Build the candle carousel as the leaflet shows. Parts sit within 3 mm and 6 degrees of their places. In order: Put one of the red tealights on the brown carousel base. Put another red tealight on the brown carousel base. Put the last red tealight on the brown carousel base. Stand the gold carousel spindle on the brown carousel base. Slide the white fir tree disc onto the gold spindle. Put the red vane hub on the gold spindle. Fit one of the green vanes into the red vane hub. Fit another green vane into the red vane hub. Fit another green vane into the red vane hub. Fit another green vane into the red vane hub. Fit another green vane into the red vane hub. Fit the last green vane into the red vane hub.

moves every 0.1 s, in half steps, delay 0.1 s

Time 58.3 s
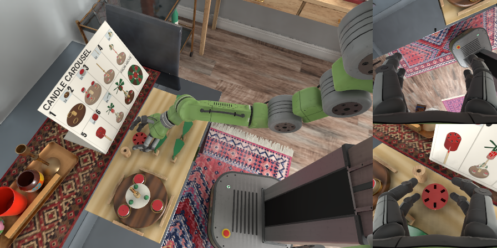C563 R460710339426564482476500597066t518459647i518541646m482541646r482459646e582656339 L494673224498600501569501572126t518574647i518426647m482426647r482574647e567637236

hold
hold
Rt500503500i500497500m500497500r500503500
Rt500505500i500495500m500495500r500505500
Rt500505500i500495500m500495500r500505500
Rt500505500i500495500m500495500r500505500
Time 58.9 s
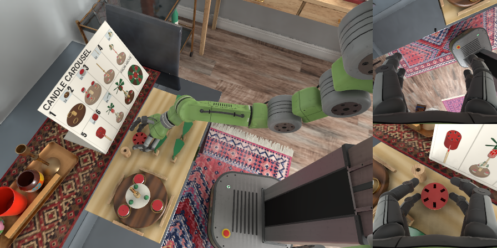C563 R460710339426564482476500597058t518463647i518537646m482537646r482462646e581656339 L494673224498600501569501572126t518574647i518426647m482426647r482574647e567637236

Rt500501500i500499500m500499500r500501500
Rt500508498i500489498m500489498r500511498
Rt500516496i500478495m500477495r500523495
Rt500520494i500471491m500469491r500531491
R501496499t500495502i500507502m500498501r500502501
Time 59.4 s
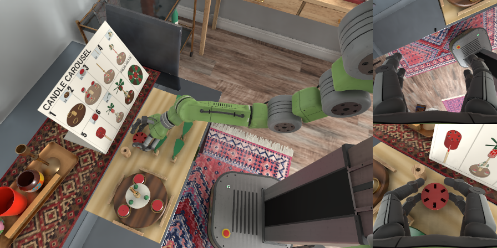C563 R460710339426564482476500597020t518480643i518516642m482534646r482466646e581656339 L494673224498600501569501572126t518574647i518426647m482426647r482574647e567637236

R501478499
R501458496
R503436489r500504500
R504422479m500496499r500505499
R504416467500502500500t500499500
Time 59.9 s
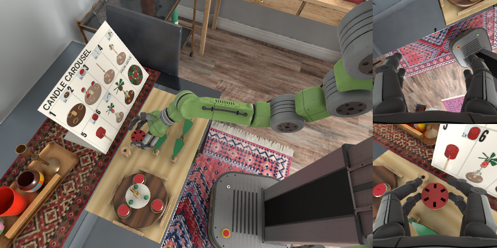C563 R460697336426564482476500597048t518468647i518532647m482535647r482465647e583654338 L494673224498600501569501572126t518574647i518426647m482426647r482574647e567637236

R505416455m500495499r500506499e506490494
R506418445500502500500e501492493
R508422438500502500500m500494499r500506499
R508422432r500507499
R509428428500502500500m500493499
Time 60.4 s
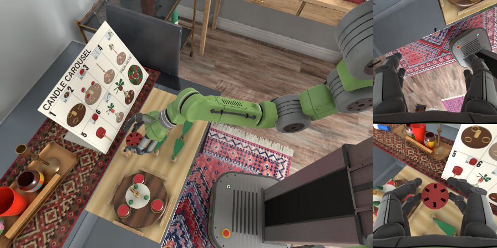C563 R462674321425564484479500598049t518467647i518532647m482535647r482465647e584651336 L494673224498600501569501572126t518574647i518426647m482426647r482574647e567637236

R509430422
R510434421499502501500m500492499r500508499
R509436419
R509440419499502499500r500509498
R509448419m500491499
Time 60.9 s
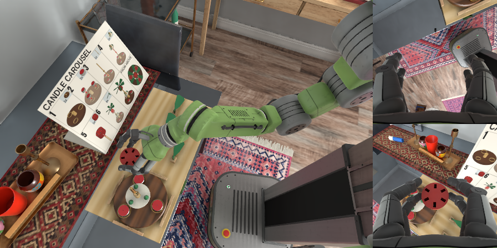C563 R464656299425564486481500598049t518467647i518532647m482535647r482465647e578647332 L494673224498600501569501572126t518574647i518426647m482426647r482574647e567637236

R509460422r500509498
R509478433500500500500r500509498
R509498450m500490498
R507522470r500510498
R503534486m500489498
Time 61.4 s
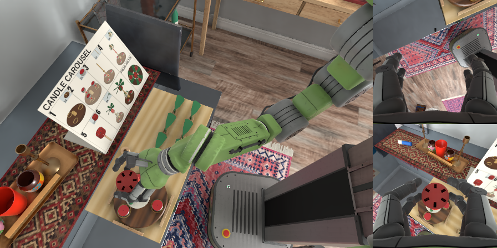C563 R465652283425565486482500598049t518467647i518532647m482535647r482466646e574644326 L494673224498600501569501572126t518574647i518426647m482426647r482574647e567637236

R503526497m500489498
Rr500511499
Rm500488498
R503502500r500512498
Rm500488498
R501508501
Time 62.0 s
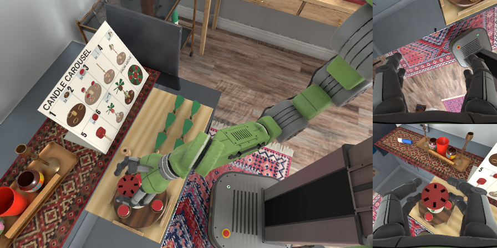C563 R465656283425564486481500598049t518467647i518532647m482534647r482465647e575645327 L494673224498600501569501572126t518574647i518426647m482426647r482574647e567637236

R503514503m500487498r500513498
R503520503499498501500
R501522501
R500526500500498500500m500486498
R501524499r500514497
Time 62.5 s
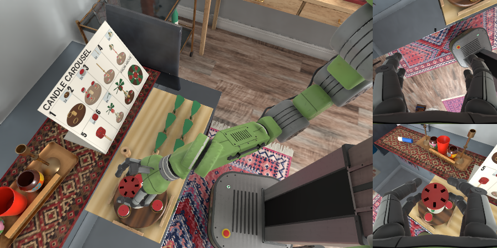C563 R465660283425564485480500598049t518467647i518532647m482534647r482465647e576647328 L494673224498600501569501572126t518574647i518426647m482426647r482574647e567637236

R503514500
R503506500m500486497r500515497
hold
Rm500485497r500515497
Rt500497500i500503500m500488498r500512498
Rt500491500i500509500m500494498r500506498
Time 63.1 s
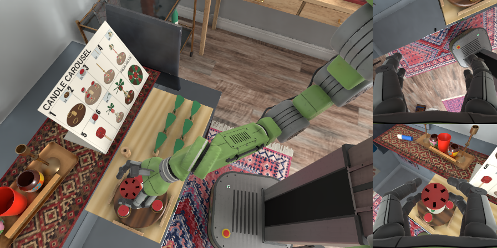C563 R465663282425564485480500598050t518467647i518533647m482534647r482465647e577647328 L494673224498600501569501572126t518574647i518426647m482426647r482574647e567637236

Rm500496499r500505499
Rm500497499r500504499
Rm500498499r500503499
Rm500499499r500501499
Rm500500499r500500499
Rm500501500r500499500
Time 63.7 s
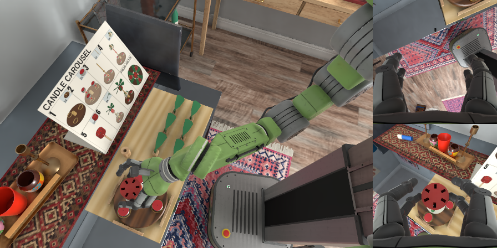C563 R465663282425564485480500598067t518458647i518541647m482536646r482464646e577647328 L494673224498600501569501572126t518574647i518426647m482426647r482574647e567637236

R501498501m500502500r500498500
R501482501m500502501r500497501
R503466503500498500500m500504501r500496501
R511460506500494500500r500496501
R518464507500492500500m500503500r500497500
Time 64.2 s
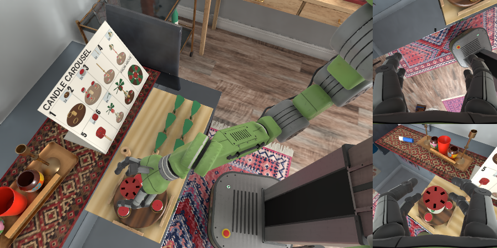C563 R466657283425564483478500598067t518458647i518541647m482540647r482460647e576646328 L494673224498600501569501572126t518574647i518426647m482426647r482574647e567637236

R514476505
R507492504500498500500
hold
hold
hold
hold
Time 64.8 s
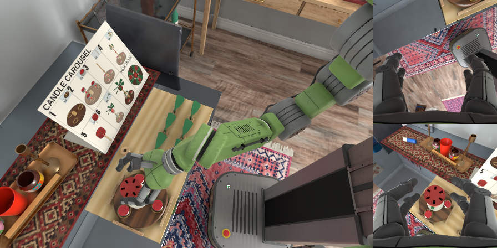C563 R467654283426564481475500597067t518458647i518541647m482542647r482458647e577645328 L494673224498600501569501572126t518574647i518426647m482426647r482574647e567637236

R526504514500490500500t500506500i500494500m500494500r500506500
R550512526501480499500t500511500i500489500m500489500r500511500
R565528536500472497500t500512500i500488500m500488500r500512500 L503500503
R571542542501466496500t500512500i500488500m500488500r500512500
R567552552503462497500t500513500i500488500m500488500r500512500e567516529 Le497494500
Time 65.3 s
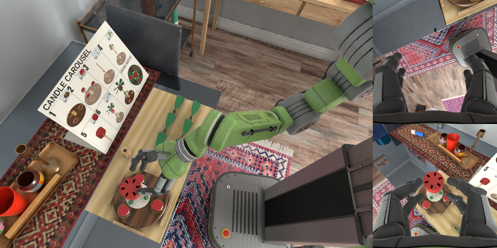C563 R480659290432566468457500590041t518472647i518529647m482529647r482471647e590647336 L494673224498600501569501572126t518574647i518426647m482426647r482574647e567637236

R557556559503462497500t500513500i500488500m500488500r500512500
R543556567501462496500t500506500i500488500m500488500r500512500
R532556573501462496500t500506500i500495500m500495500r500505500
R522558572503464497500t500501500m500498500r500502500
R513558566503464497500t500507497i500493497m500493497r500508497
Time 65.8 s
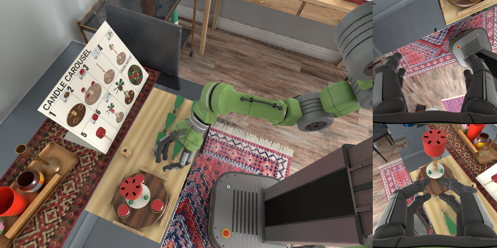C563 R492674307449568448429500570015t518485647i518516647m482516647r482484647e599650337 L494673224498600501569501572126t518574647i518426647m482426647r482574647e567636236

R509564556503466497500t500501500i500498500m500497500r500503500
R508572547504466499500t500504499i500494498m500495498r500505498
R506584534504464499500t500507497i500490496m500490496r500510496
R506590523503466497500t500499501i500501501m500501501r500498501
R503582511501474499500
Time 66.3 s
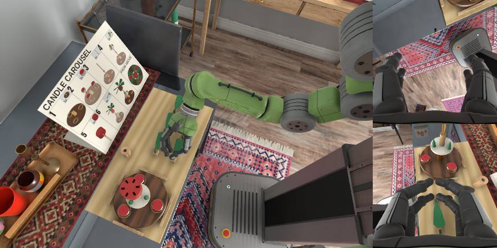C563 R494694318469570435410500543000t518491645i518507644m482508644r482492644e588653338 L494673224498600501569501572126t518574647i518426647m482426647r482574647e567636236

R501566504503484500500t500495502
R501538501i500503501
hold
Rm500501500
hold
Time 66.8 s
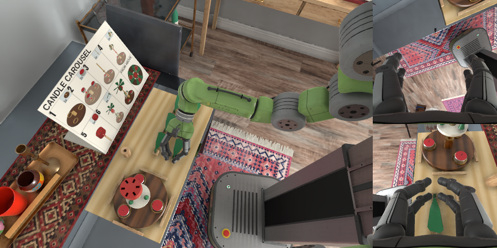C563 R494703319474571434407500536011t518486647i518513647m482513647r482486647e584654339 L494673224498600501569501572126t518574647i518426647m482426647r482574647e567636236

R503504500e500484500
R503516500e499486501
R503524500e497496500
R501520499e499504501
Re500502500
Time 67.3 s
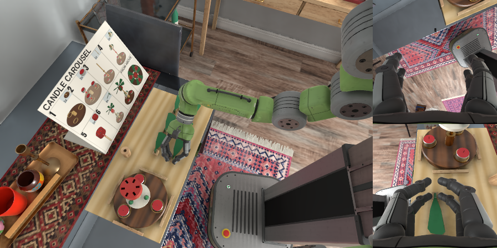C563 R494706319474571434407500536011t518486647i518514647m482514647r482486647e584653339 L494673224498600501569501572126t518574647i518426647m482426647r482574647e567636236

R503502500
hold
Rt500503500i500497500m500497500r500503500
Rt500505500i500495500m500495500r500505500
Rt500505500i500495500r500505500
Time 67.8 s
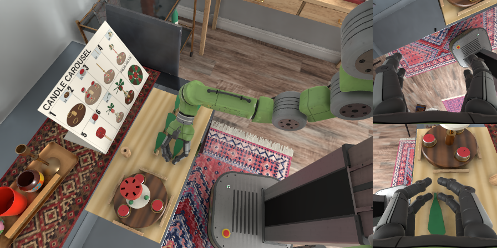C563 R495706319474571434407500536006t518489647i518511647m482512647r482488647e584653339 L494673224498600501569501572126t518574647i518426647m482426647r482574647e567636236

Rt500505500i500495500m500495500r500505500
Rt500505500i500495500m500495500r500505500
Rt500503499i500495498m500495498r500505498
R501500501t500511494i500483490m500482490r500519490
R501488501t500514492i500478487m500477487r500523487
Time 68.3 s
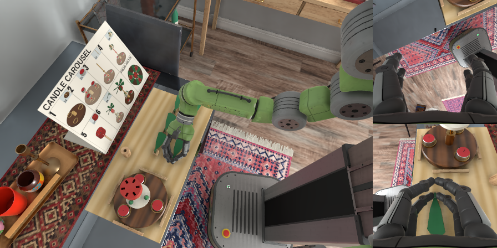C563 R494706319474571434407500536000t518494646i518506646m482508647r482492647e584653339 L494673224498600501569501572126t518574647i518426647m482426647r482574647e567636236

R501472499t500506496i500489494m500488493r500513493
R500454497500502500500t500500499i500499499m500496498r500504498
R497442494500508500500t500499499
R493434485500518500500i500499499
R486428475500528500500
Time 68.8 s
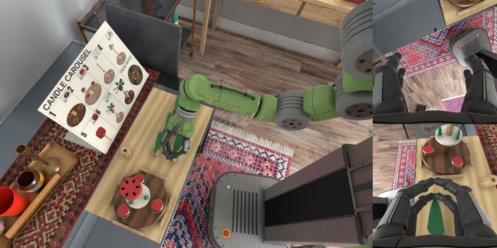C563 R493693317469571437410500543000t518492645i518506645m482509646r482491646e587650338 L494673225498600501569501572126t518574647i518426647m482426647r482574647e567636236

R483428466500532500500
R480432463500534500500t500502500
R477434461500536500500t500512495i500483492m500481491r500520490
R477436461500536500500t500517492i500477488m500475487r500525486
R477438458500536500500t500508496i500488494m500485493r500515493
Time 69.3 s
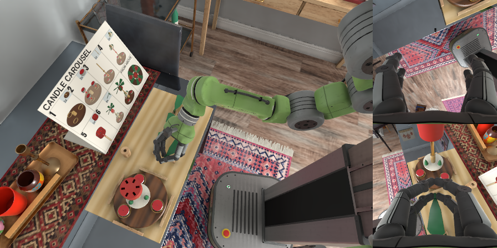C563 R487674308451572450428500570000t518494645i518505645m482508646r482492646e592647337 L494673224498600501569501572126t518574647i518426647m482426647r482574647e567636236

R475438456500536500500t500500499i500499499m500496498r500505498
R474438458500536500500t500499500i500501500m500497499r500504499
R475438456499536501500
R474438455499536501500r500505498
R474440455500536500500t500506497i500492496m500488495r500512494
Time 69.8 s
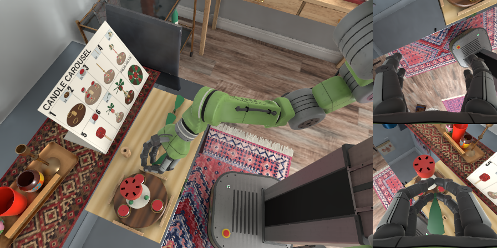C563 R479657296438572469456500590000t518492646i518507645m482509646r482491647e586642335 L494673224498600501569501572126t518574647i518426647m482426647r482574647e567636236

R473444454500536500500t500517491i500477486m500473485r500527484
R473450454500534500500t500520488i500473482m500468480r500531480
R475466456499528499500t500512493i500482490m500478488r500522488
R481488462499522499500t500504497i500492496m500487494r500513494
R488512475500514500500t500497501i500502501m500497499r500504499
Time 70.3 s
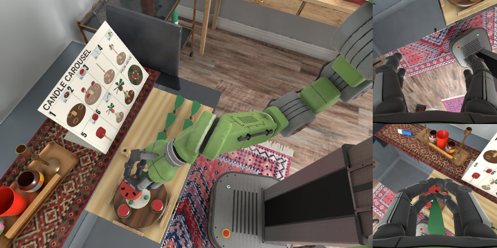C563 R471646285432573488483500598000t518494644i518505644m482508646r482492646e574636326 L494673224498600501569501572126t518574647i518426647m482426647r482574647e567636236

R496530490500510500500
R501524499t500499500i500502501
Rt500505498i500494497m500488495r500512495
Rt500516491i500478487m500473484r500527484
R501502501t500525483i500466474m500461471r500539471
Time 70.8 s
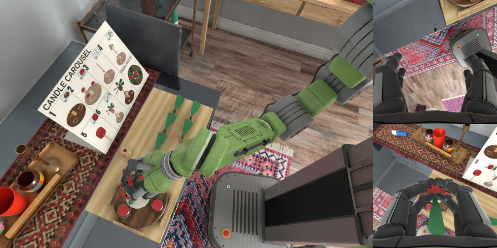C563 R470650283432573491487500599000t518494644i518505644m482508646r482493646e573637325 L494673224498600501569501572126t518574647i518426647m482426647r482574647e567636236

Rt500519488i500473482m500467478r500533478
Rt500512493i500482490m500475486r500525486
Rt500505497i500492496m500484493r500516492
Rt500498501i500502501m500494498r500506498
Rt500496501i500505502m500496499r500503499
hold
Rt500504498i500495498m500489495r500511495
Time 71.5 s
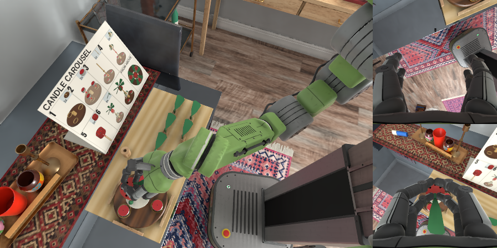C563 R470650283432573491487500599001t518491645i518507645m482509647r482491647e573637325 L494673224498600501569501572126t518574647i518426647m482426647r482574647e567636236

R501506501t500517492i500477487m500473484r500527484
R500516503500500494500t500526484i500465474m500461471r500539471
R500526503500498492500t500522486i500469477m500463473r500537473
R501528501500498494500t500515491i500478486m500471482r500530482
R503524500t500508495i500486492m500479489r500521489
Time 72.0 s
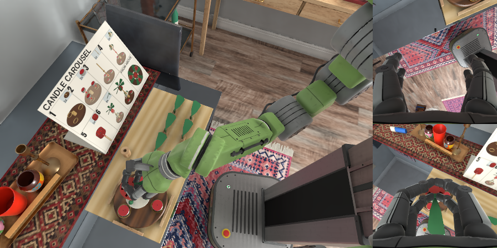C563 R470654283435575491486500599000t518495643i518504643m482507645r482493645e573637325 L494673224498600501569501572126t518574647i518426647m482426647r482574647e567636236

Rt500501499i500496498m500488495r500512495
Rt500495501i500505502m500497499r500504499
hold
Rt500497501
Rt500510496i500486493m500480490r500519490
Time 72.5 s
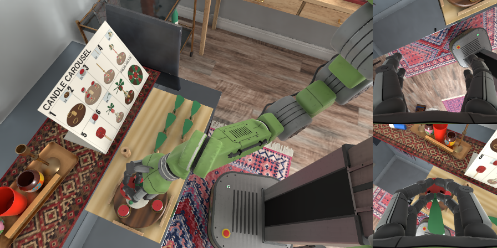C563 R470656283435576491486500599002t518490644i518508645m482509646r482492646e573638325 L494673224498600501569501572126t518574647i518426647m482426647r482574647e567636236

Rt500522488i500470481m500466478r500533478
Rt500525485i500466475m500460471r500540471
Rt500518489i500474483m500467478r500534478
Rt500511494i500483490m500475486r500526486
Rt500508495i500487492m500478488r500522488
R501502501t500501498i500495497m500486493r500514493
Rt500492501i500508502m500499498r500502498
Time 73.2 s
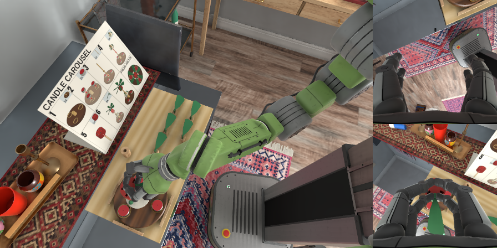C563 R470656283435576491486500599000t518493643i518504643m482508646r482492646e573638325 L494673224498600501569501572126t518574647i518426647m482426647r482574647e567636236

Rt500487503i500516505m500506501r500494501
R503502500m500506501r500494501
Rt500495502i500508502m500505501r500494501
Rt500500501i500501500r500497500
Rt500502501i500498500m500501500r500499500
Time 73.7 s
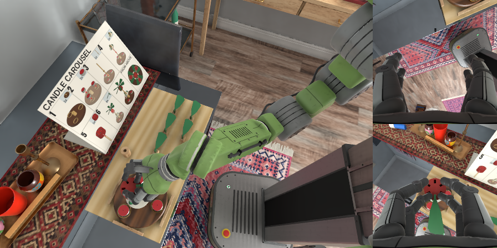C563 R470656283435576491486500599021t518481646i518519647m482514647r482486647e573638325 L494673224498600501569501572126t518574647i518426647m482426647r482574647e567636236

R501496501t500502500m500499500r500501500
R501480501t500502500i500498500m500499500
R503464506t500502500i500498500
R504458513500494500500
R504460521500490500500t500501500
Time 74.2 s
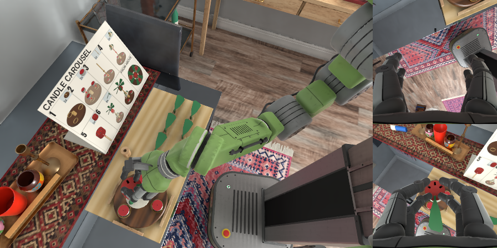C563 R470650284435576489484500599016t518484646i518516647m482514647r482486647e572636325 L494673224498600501569501572126t518574647i518426647m482426647r482574647e567636236

R506474537499486501500t500501500i500499500
R508494549500480503500
R508516564501474501500i500499500
R509530573500470500500t500501500i500499500
R511542575499468501500
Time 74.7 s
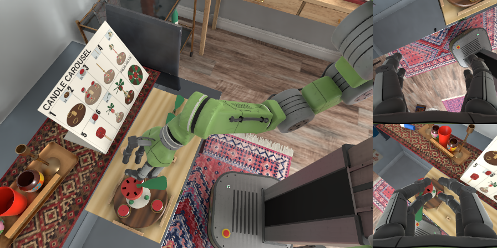C563 R472649298438575476464500593013t518485646i518515647m482514647r482487647e577637332 L494673224498600501569501572126t518574647i518426647m482426647r482574647e567636236

R512550573499466504500
R511556569500464503500
R509560565500464503500
R508566558500466503500
R508572549499466501500
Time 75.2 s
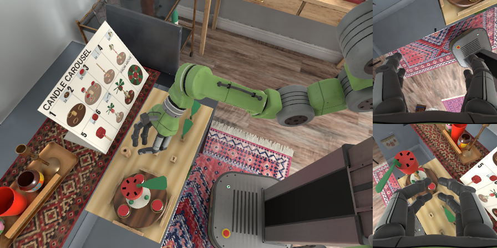C563 R474664315447573456436500577012t518486646i518514647m482514647r482487647e581642338 L494673224498600501569501572126t518574647i518426647m482426647r482574647e567636236

R508578544499466501500
R507582538500466503500
R505584530500464503500
R505586524499464501500
R503588517499466501500
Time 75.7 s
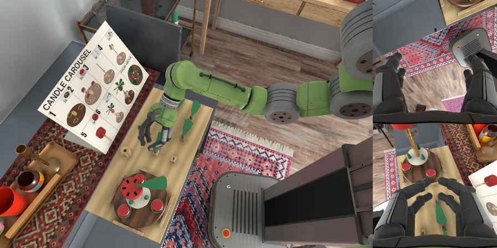C563 R476686324464571440414500552012t518486646i518514647m482514647r482487647e573646342 L494673224498600501569501572126t518574647i518426647m482426647r482574647e567636236

R504586510499470501500
R503572506500480500500
R504554501501488501500
R503528500
hold
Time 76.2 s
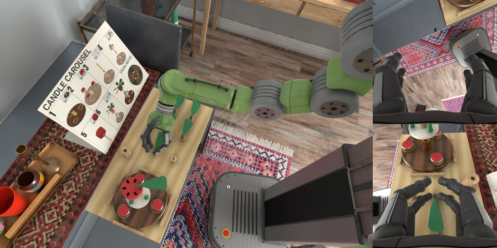C563 R477703326474570434407500536012t518486646i518514647m482514647r482487647e566647345 L494673225498600501569501572126t518574647i518426647m482426647r482574647e567636236

hold
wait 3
R500502500
hold
R501502499
hold
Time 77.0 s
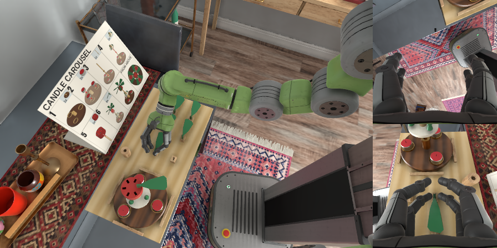C563 R477703326474571434407499537012t518486646i518514647m482514647r482487647e566647345 L494673224498600501569501572126t518574647i518426647m482426647r482574647e567636236

hold
R503516500
R503526500
R501520501
hold
hold
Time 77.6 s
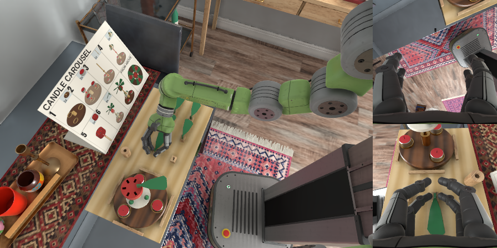C563 R477706326474571434407499536012t518486646i518514647m482514647r482487647e566648345 L494673224498600501569501572126t518574647i518426647m482426647r482574647e567636236

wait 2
Rt500502500i500496500m500497500r500503500
Rt500504500i500494500m500495500r500505500
Ri500494500m500495500r500505500
Rt500504501i500494500m500495500r500505500
Rt500504501i500494500m500495500r500503500
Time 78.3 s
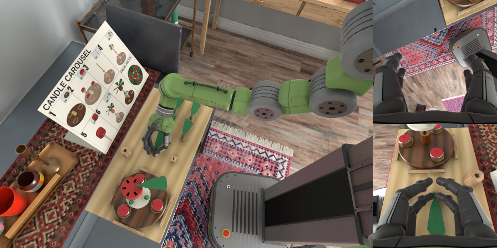C563 R477706326474571434407499537003t518490646i518509647m482510647r482490647e566648345 L494673224498600501569501572126t518574647i518426647m482426647r482574647e567636236

Rt500505500m500500499r500501499
R503500500t500503498i500494497m500494497r500507497
R503486500t500512493i500481489m500480490r500521490
R501468499t500506496i500489494m500488495r500513495
R500448500t500502499i500496498m500494498r500506498
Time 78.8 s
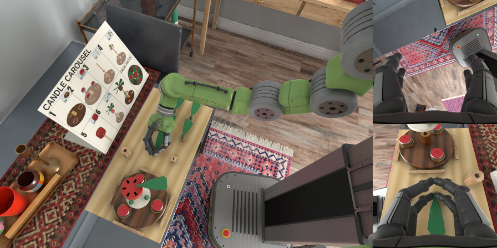C563 R477704326474571434407499537000t518493646i518504646m482508646r482492647e566648345 L494673224498600501569501572126t518574647i518426647m482426647r482574647e567636236

R501434499i500497498
R500416497t500502499
R501402493499500501500
R500398486
R498404479501500501500
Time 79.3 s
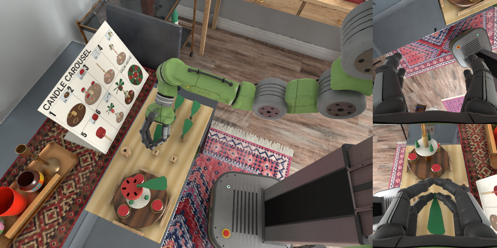C563 R477682325473571435407498537000t518492646i518505646m482509647r482492647e568642344 L494673224498600501569501572126t518574647i518426647m482426647r482574647e567636236

R497412472
R495420465499500501500
R494428458499500501500
R494438452
R492448445500500503500t500502499
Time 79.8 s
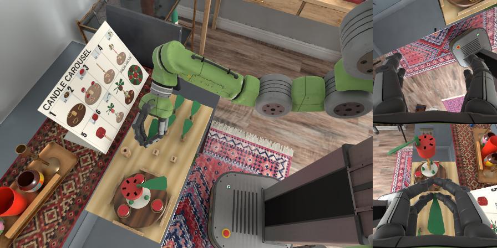C563 R475660315471571435407497538000t518492646i518505646m482509647r482492647e566635342 L494673224498600501569501572126t518574647i518426647m482426647r482574647e567636236

R491456435500502503500
R489460422
R486462414
R488474418500500503500
R489488431
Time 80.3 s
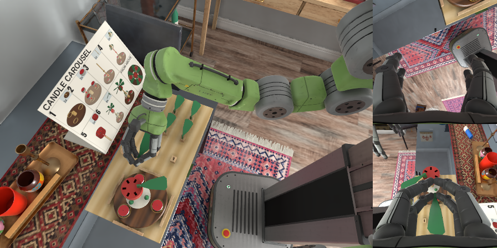C563 R471648295470571436408496538000t518492646i518505646m482509647r482492647e562632336 L494673224498600501569501572126t518574647i518426647m482426647r482574647e567636236

R495510453
R498524476
R501520490
hold
hold
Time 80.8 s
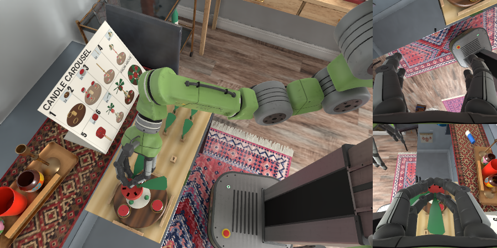C563 R470650286469571436408495538000t518492646i518505646m482509647r482492647e561633334 L494673224498600501569501572126t518574647i518426647m482426647r482574647e567636236

R503502503
hold
hold
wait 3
R503510500503500500500
R504522499504500499500
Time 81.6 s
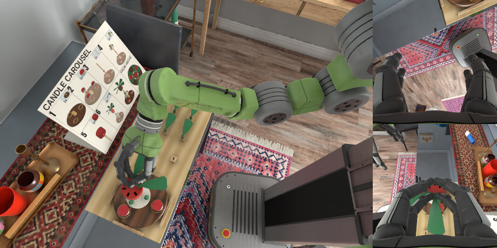C563 R470651286469571437408495538000t518492646i518505646m482509647r482492647e562633334 L494673224498600501569501572126t518574647i518426647m482426647r482574647e567636236

R501526499
R500526500501502499500
R500516500500514497500
R501504499500528497500
R506500497500534497500
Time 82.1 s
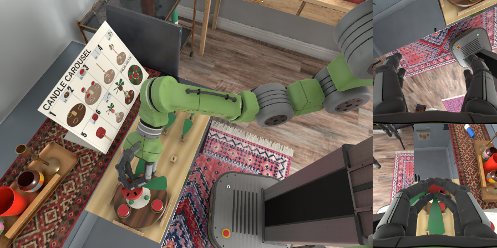C563 R469656286465573441412496548000t518492646i518505646m482509647r482492647e564635333 L494673224498600501569501572126t518574647i518426647m482426647r482574647e567636236

R506500497500536497500
R504500496500538497500
R503500497499538499500
R503502497497536497500
R503502497499536496500
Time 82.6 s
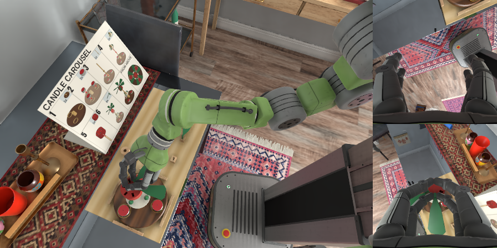C563 R470656285449573455434500575000t518492646i518505646m482509647r482492647e572637331 L494673224498600501569501572126t518574647i518426647m482426647r482574647e567636236

R504500496500536497500t500502499
R506502494500536500500
R506502494500536500500
R504502496500536500500
R504502496500536500500
